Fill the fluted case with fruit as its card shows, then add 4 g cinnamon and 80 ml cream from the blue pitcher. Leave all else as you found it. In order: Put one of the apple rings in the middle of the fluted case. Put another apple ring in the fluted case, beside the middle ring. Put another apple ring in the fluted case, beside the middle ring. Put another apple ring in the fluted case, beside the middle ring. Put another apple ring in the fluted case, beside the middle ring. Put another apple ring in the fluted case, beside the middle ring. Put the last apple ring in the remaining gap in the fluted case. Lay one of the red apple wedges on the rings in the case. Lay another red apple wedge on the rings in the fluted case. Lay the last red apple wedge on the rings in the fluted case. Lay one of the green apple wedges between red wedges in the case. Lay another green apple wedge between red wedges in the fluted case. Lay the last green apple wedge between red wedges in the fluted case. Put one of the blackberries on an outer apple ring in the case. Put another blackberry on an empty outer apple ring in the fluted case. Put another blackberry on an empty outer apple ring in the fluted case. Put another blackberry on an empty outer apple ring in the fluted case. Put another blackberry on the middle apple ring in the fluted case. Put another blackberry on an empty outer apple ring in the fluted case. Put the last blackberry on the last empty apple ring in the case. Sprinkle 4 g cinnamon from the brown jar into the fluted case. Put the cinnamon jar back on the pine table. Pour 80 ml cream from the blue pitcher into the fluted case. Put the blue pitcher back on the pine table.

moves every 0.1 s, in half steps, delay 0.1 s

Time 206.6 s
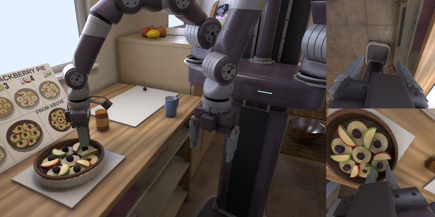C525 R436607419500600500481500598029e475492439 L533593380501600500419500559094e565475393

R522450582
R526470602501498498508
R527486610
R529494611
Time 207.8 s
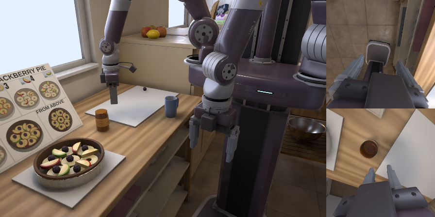C525 R451597484500600499479501598037e483477480 L533593380501600500419500559094e565475393

R530498614
R530500614
R530498614501498498500
R530498614
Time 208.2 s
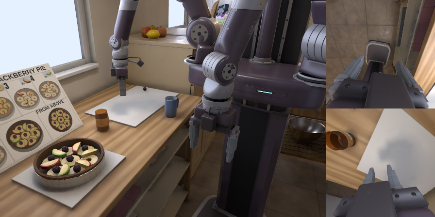C525 R457598507499600499479501598037e487478495 L533593380501600500419500559094e565475393

R530498614
R529498611
R529498611
R531500612
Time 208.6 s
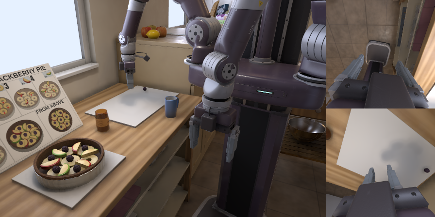C525 R462597530500600499478501598037e492482508 L533593381501600500419500559094e565475393

R531500612
R529502611
R527512610503498499500
R528524605
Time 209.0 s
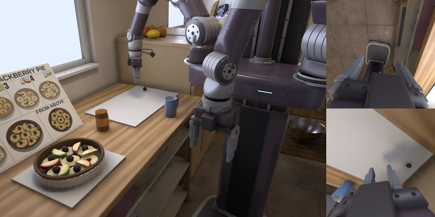C525 R468598554500600499478501597037e497489521 L533593381500600500419500559094e565475393

R527538600
R524548590503500499500
R520550574
R517546554
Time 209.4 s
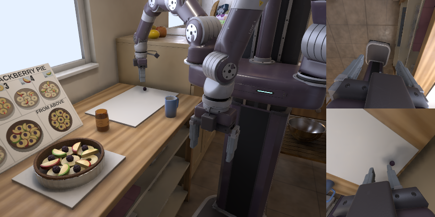C525 R472607574500600499477501597037e499504532 L533593381500600500419500559094e565475393

R512536537
R507524522
R504512512
hold
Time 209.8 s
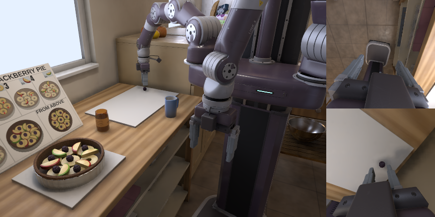C525 R474614581500600499477501597037e501512535 L533593381500600500419500559094e565475393

hold
hold
hold
hold
R498500496
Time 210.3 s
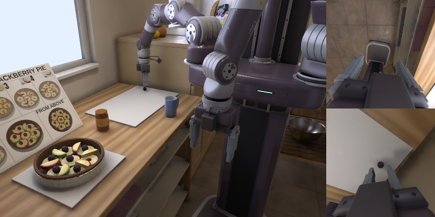C525 R474614582500600500477500597037e500513535 L533593381501600500419500559094e565475393

hold
R499498497
hold
hold
R501510498
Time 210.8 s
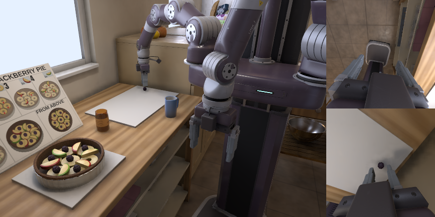C525 R474614582500600500477500597037e500513535 L533593381501600500419500559094e565475393

R500522500
R500528500
R500524500
R502518497
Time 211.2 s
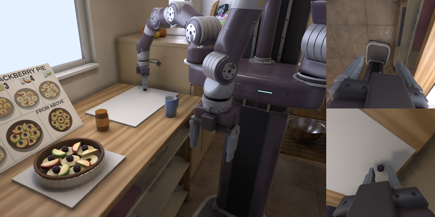C525 R474619582500600499477501597037e500517535 L533593381501600500419500559094e565475393

R501508498
R501502498
hold
R501498498500498500481
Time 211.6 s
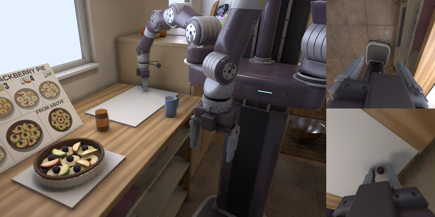C525 R474621582500600500477500597037e500519535 L533593381500600500419500559094e565475393

hold
hold
hold
R502494497
R502478494500500500494
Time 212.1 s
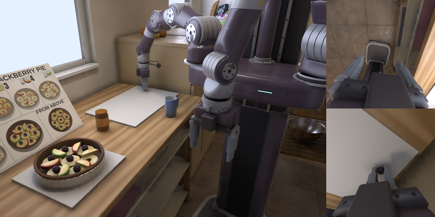C525 R474621582500600500476500597021e500519535 L533593381501600500419500559094e565475393

R500460486
R498448460
R494446433500500500500
R492460411
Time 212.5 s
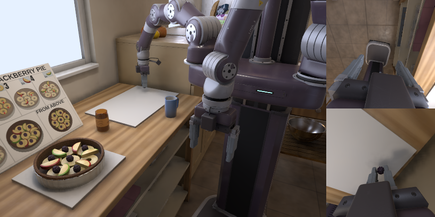C525 R473613576500600500476499597021e499505531 L533593381501600500419500559094e565475393

R490476397498498499500
R490490390
R490496390497498501500
R490498390
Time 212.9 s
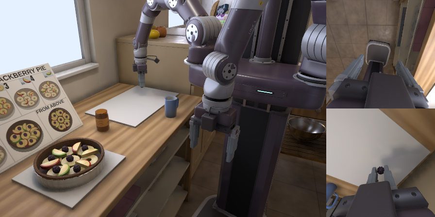C525 R472609558500600501475499597021e496496523 L533593381501600500419500559094e565475393

R491496388497498501500
R491496388
R491498388
R490498390497498501500
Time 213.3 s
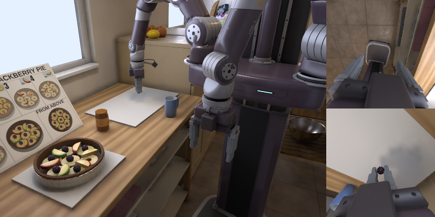C525 R469608535500600501474499597021e492488512 L533593381501600500419500559094e565475393

R490498390
R489496387
R488496388499498502500
R488498388
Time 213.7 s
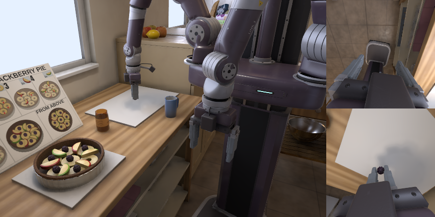C525 R467608509500600501474499596021e486483495 L533593381501600500419500559094e565475393

R485498389497498501500
R483498390
R479496392497498501500
R477496391
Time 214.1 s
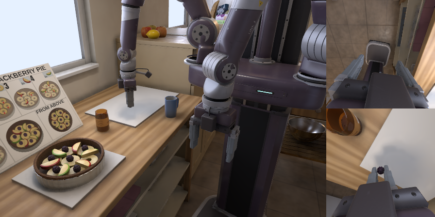C525 R463607486500600501472499596021e481482479 L533593380501600500419500559094e565475393

R477496391497498501500
R474496391
R473496393497498501500
R474496391
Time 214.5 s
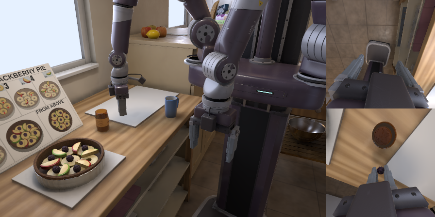C525 R458607464500600501471499596021e479483462 L533593380501600500419500559094e565475393

R474496391497498501500
R474496391
R475496394499498502500
R475496394
